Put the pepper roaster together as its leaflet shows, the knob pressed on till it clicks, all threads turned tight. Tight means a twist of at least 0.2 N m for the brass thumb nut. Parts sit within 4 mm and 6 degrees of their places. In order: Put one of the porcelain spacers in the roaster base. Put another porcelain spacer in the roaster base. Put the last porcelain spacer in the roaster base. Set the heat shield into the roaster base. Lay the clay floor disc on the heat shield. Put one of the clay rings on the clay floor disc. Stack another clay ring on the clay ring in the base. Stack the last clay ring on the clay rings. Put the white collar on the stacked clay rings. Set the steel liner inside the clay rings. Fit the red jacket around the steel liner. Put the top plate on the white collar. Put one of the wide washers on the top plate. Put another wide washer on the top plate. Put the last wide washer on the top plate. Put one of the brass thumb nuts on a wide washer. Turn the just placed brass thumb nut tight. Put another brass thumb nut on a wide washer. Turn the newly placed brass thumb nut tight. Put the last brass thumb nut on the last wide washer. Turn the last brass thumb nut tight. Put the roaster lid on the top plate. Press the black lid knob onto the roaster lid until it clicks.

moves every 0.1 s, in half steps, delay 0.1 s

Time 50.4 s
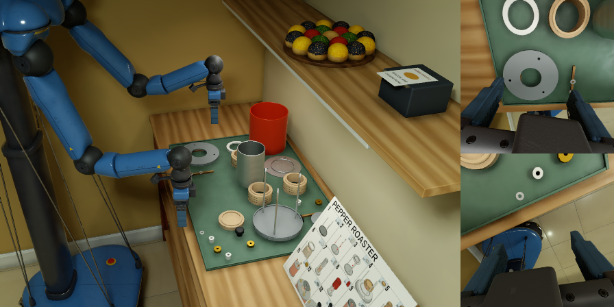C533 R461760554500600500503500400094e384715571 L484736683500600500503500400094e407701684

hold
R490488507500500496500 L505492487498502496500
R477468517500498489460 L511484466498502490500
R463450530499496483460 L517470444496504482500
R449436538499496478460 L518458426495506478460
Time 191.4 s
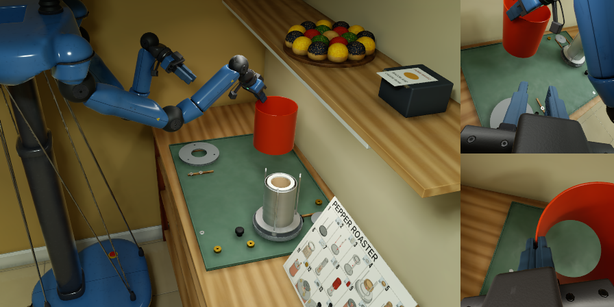C533 R535714680546580538563500422004e446707627 L462696686575555462463487408028e389738703

R519444404496524495500
R517444405496524495500
R516444403498524495500
R516446403498524495500
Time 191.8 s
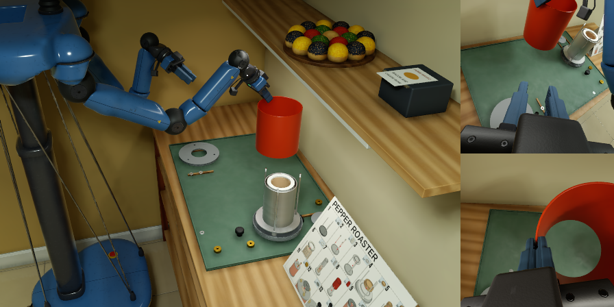C533 R539703659553580527548498412004e449706620 L462696685575555462463487408028e389738703

R516446403496524495500
R514446404496526495500
R514448404496526495500
R512452403496524495500
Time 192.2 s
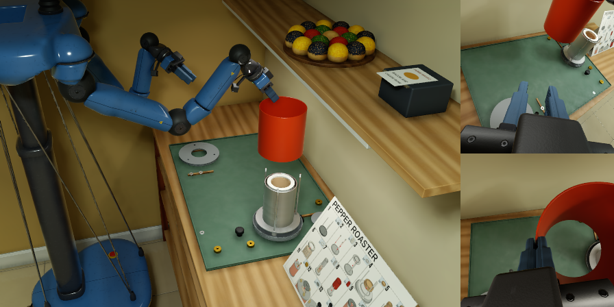C533 R542692638559579516530497405004e454703613 L462696685575555462463487408028e389738703

R510458399497524497500
R510472395497526499500
R511480392499528498500
R510490395502528499500
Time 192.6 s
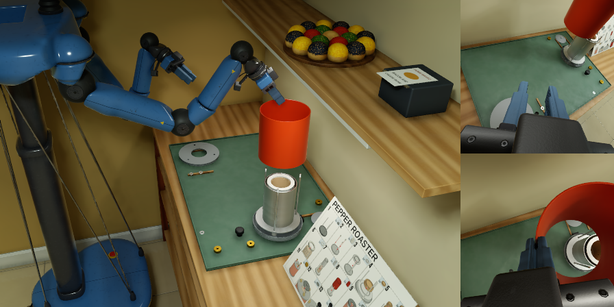C533 R545684616561579504511497401004e458699605 L462696686575555462463487408028e389738703

R509496402503528501500
R505502423500522500500
R502502446500514500500
R499500474500508500500
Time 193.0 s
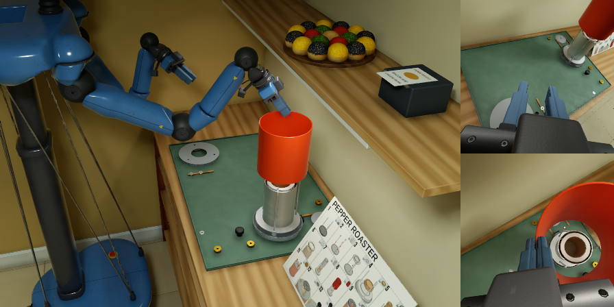C533 R548684594561579495491501400004e459698596 L462696685575555462463487408028e389738703

R498496495496502500500
hold
hold
hold
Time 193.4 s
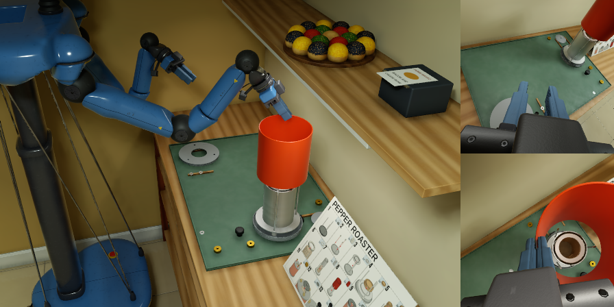C533 R548685591560580493487501401004e459698594 L462696685575555462463487408028e389738703

R497494499496500500500
R497504499
R496520500493500499500
R496538502493502499500
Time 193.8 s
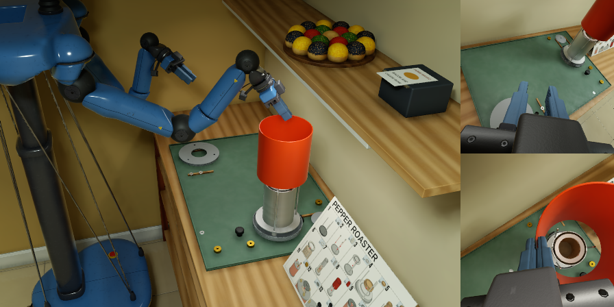C533 R548686591560579493487500401004e459698594 L462696685575555462463487408028e389738703

R496550502
R496560502
R497572499496500502500
R497582499
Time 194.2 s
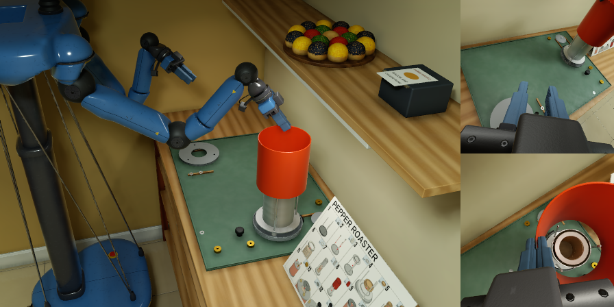C533 R548697591561579491487499401004e455706595 L462696685575555462463487408028e389738703

R496586500
R496586500
R496584500
R496574500
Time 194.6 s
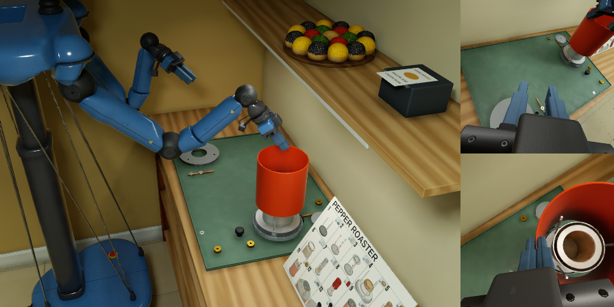C533 R548717591560579491487499401004e447717594 L462696685575555462463487408028e389738703

R496556500
R496534500
R496512500
hold
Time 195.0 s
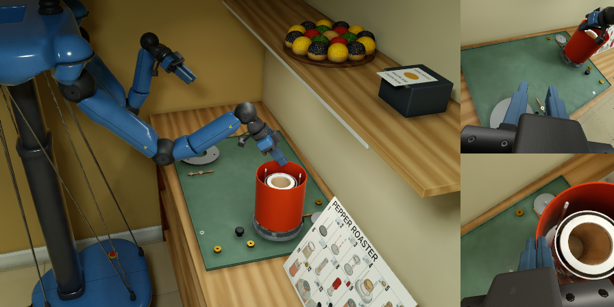C533 R548731591560579491487499401004e442722594 L462696685575555462463487408028e389738703

hold
hold
R498494501
R496494502497500497500
R493496503
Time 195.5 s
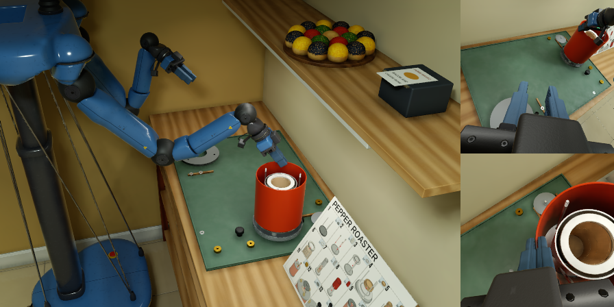C533 R548732591560579491487499401004e442722594 L462696685575555462463487408028e389738703

R488498503497498497500
R488498503496498495500
R494502501
R498504501
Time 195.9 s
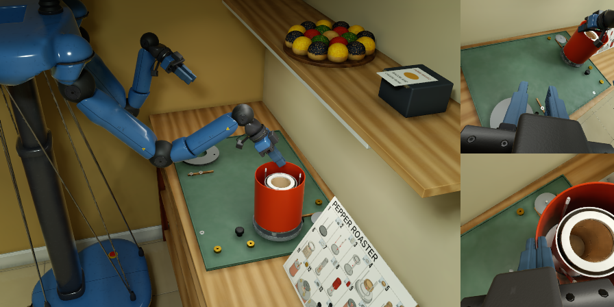C533 R546732592562578491488499401004e439724595 L462696685575555462463487408028e389738703

R502504499
R502506499
R500506500
R497506499
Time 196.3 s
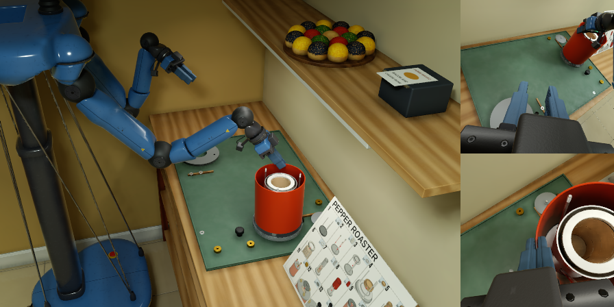C533 R547735592562578491488499401004e439725595 L462696685575555462463487408028e389738703

R496504500
R494500501
R492498501
R489498500
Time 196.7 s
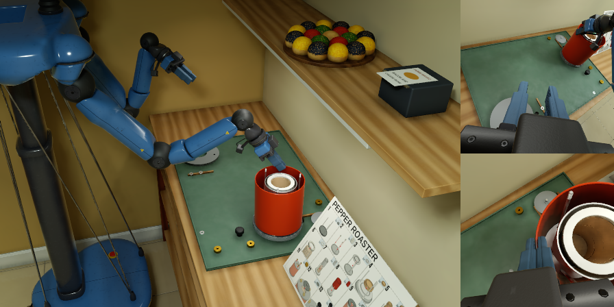C533 R547737592562578491487499401004e438726595 L462696685575555462463487408028e389738703

hold
R498498501497500503500
R504500498498500505500
R505498498498502505500
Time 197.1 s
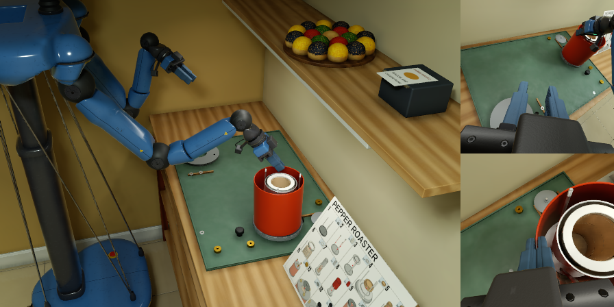C533 R546737592562578491488498401004e438726595 L462696685575555462463487408028e389738703

R506496499498502505500
R504496500
R500498500
R497500499
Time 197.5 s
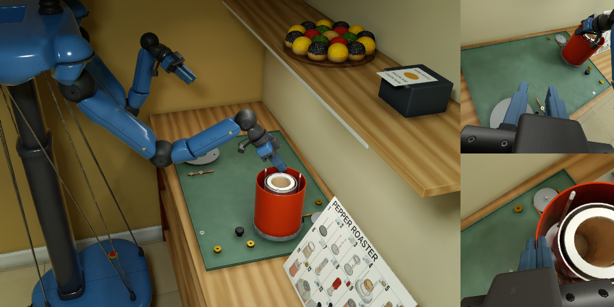C533 R548738592559580491487499401004e440724594 L462696685575555462463487408028e389738703

hold
hold
hold
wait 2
R496494500
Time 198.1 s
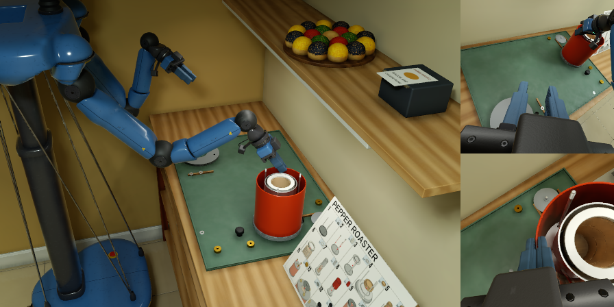C533 R548738592560580491487499401004e440724594 L462696685575555462463487408028e389738703

hold
hold
hold
R498498501500500500513
hold
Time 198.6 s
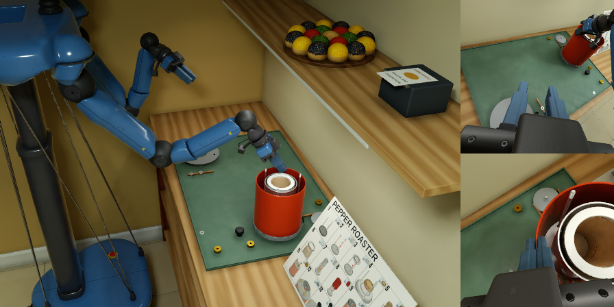C533 R548738592560580491487499401004e440724594 L462696685575555462463487408028e389738703

hold
hold
hold
hold
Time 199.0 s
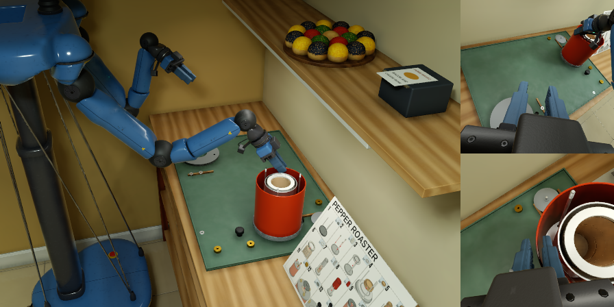C533 R548738592560580491487499401017e440724594 L462696685575554462463487408028e389738703

R499488498
R499466498
R495454504
R488458516
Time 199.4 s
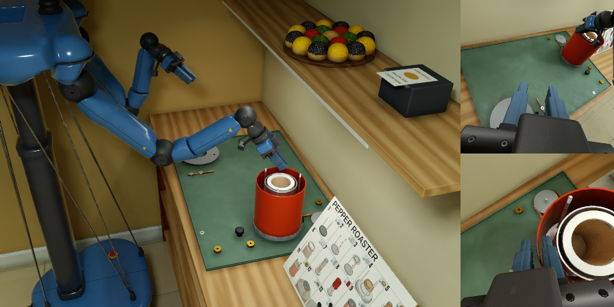C533 R548734592560580491487499401017e441723594 L462696685575555462463487408028e389738703

R478474534500502500500
R464494553501504502500
R453512571501506502500
R445526579499508503500
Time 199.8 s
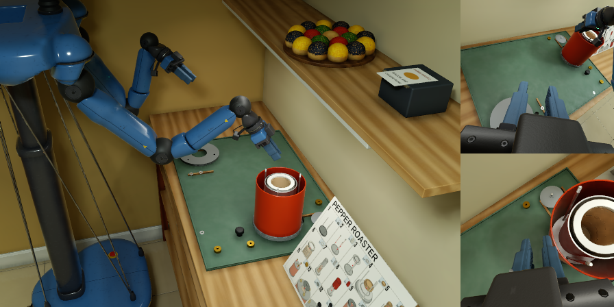C533 R542729601559580490485499401017e440724598 L462696685575555462463487408028e389738703

R441536583500508504540
R441540583502506504540
R441542583502506504540
R443542582502506504540
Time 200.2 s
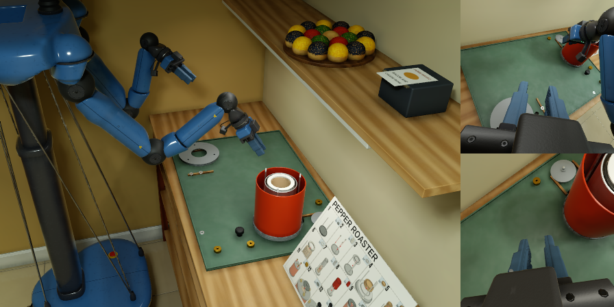C533 R529738619556582487480499402030e431730607 L462696686575555462463487408028e389738703

R443542582501506502537
R443542582501508502500
R441542583502508504500
R441540583502506504500
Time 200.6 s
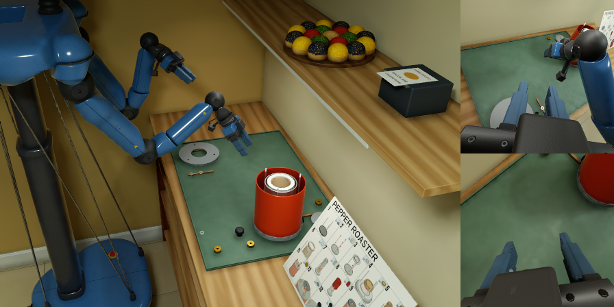C533 R516747638554583485474499403071e422734614 L462696685575555462463487408028e389738703

R443540582502506504500
R442542581502506504500
R440540581503506503500
R441540583503506501500
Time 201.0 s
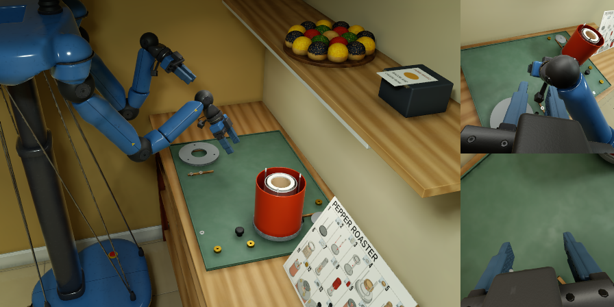C533 R503756656552584483470499405074e415736620 L462696685575555462463487408028e389738703

R439538584501506502500
R439532584502506504500
R437528585502506504500
R436526583502506504500
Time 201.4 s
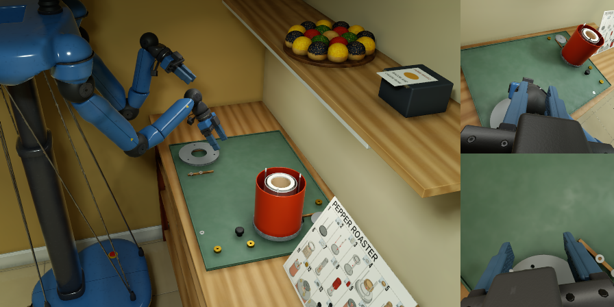C533 R489764675549585481465500406074e410735627 L462696685575555462463487408028e389738703

R434524584502506505500
R436522583502506505500
R445518573502506504500
R455514557
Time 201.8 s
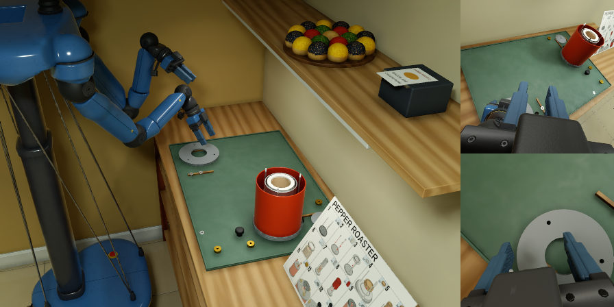C533 R475770694546587480460500408074e407731637 L462696685575555462463487408028e389738703

R472508536503502501500
R489502514
R498500501501500502500
hold
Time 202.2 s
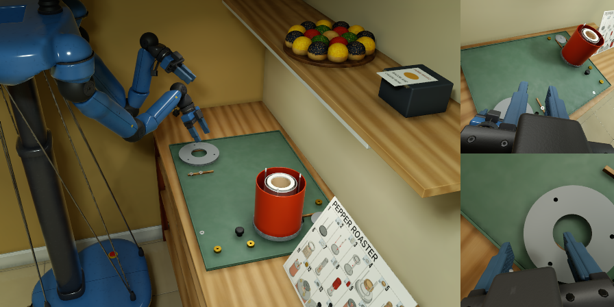C533 R470771700545587480458500409074e405728643 L462696686575554462463487408028e389738703

hold
hold
hold
R503500501
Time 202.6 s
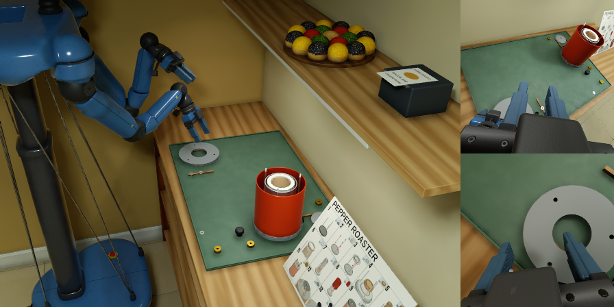C533 R470771700545587480459500409074e406728643 L462696686575555462463487408028e389738703

hold
hold
hold
R507512497
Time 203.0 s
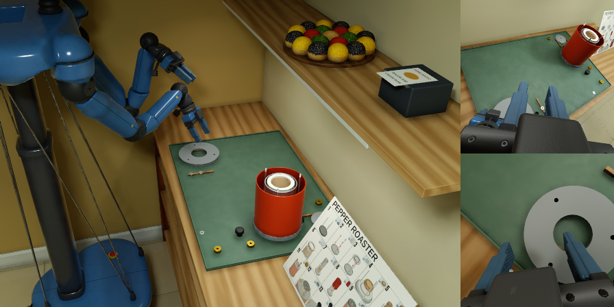C533 R471771700545587480459500409074e406728643 L462696685575555462463487408028e389738703

R515524493
R516534491
R514538492
R509536496
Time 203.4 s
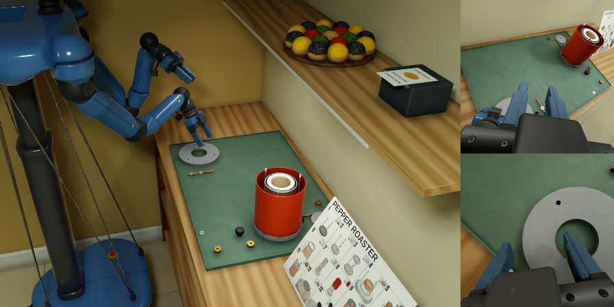C533 R474777699544587479459500409074e407728642 L462696686575555462463487408028e389738703

R504526498
R500512500
R500504500
hold
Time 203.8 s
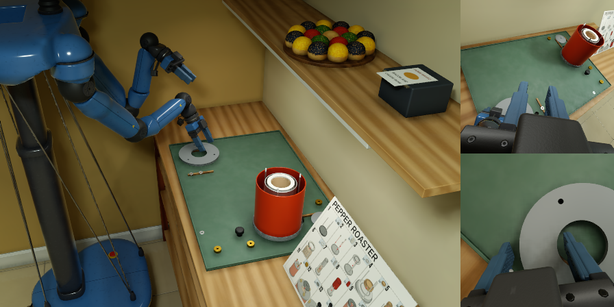C533 R475782698545587480459500409074e407728642 L462696686575555462463487408028e389738703

R500500500501502502472
hold
R499498498500500500500
hold
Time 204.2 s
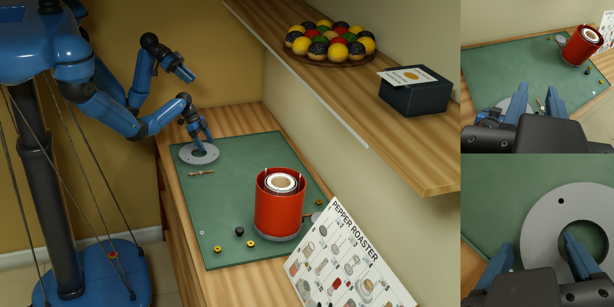C533 R475782698544588480458500409072e408728642 L462696685575555462463487408028e389738703

hold
hold
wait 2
R500480500
R503460497
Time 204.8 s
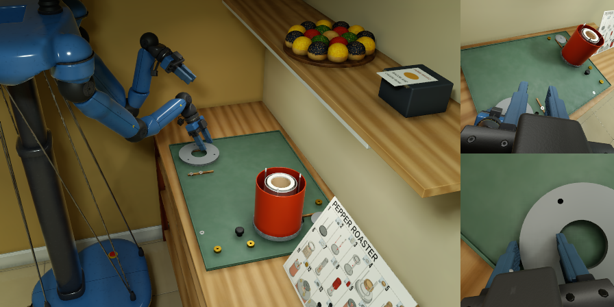C533 R475782698544587480458500409055e408728642 L462696686575555462463487408028e389738703

R515452480500498500500
R528452459497496499500
R544458437497492499500
R557464422497490499500
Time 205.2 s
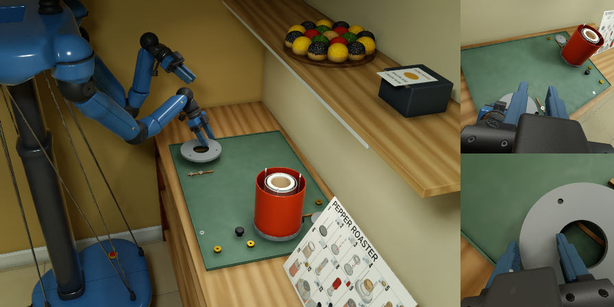C533 R478773694545587481460500408055e408730639 L462696686575554462463487408028e389738703

R561464416497492499500
R561462416497492499500
R557456418496492500500
R554448419496492500500
